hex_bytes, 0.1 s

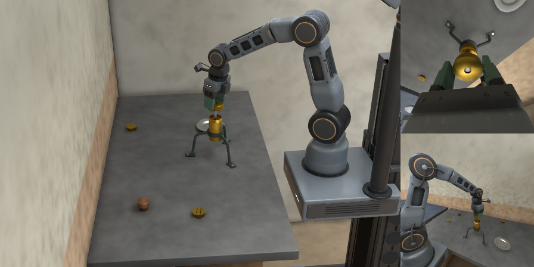R 29 849 1735, -13 99 10, 59 0 81, 58. Base. Camera 1069, -1 49 87, 100 3 0

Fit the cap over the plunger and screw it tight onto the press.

800800800800800800868800800800
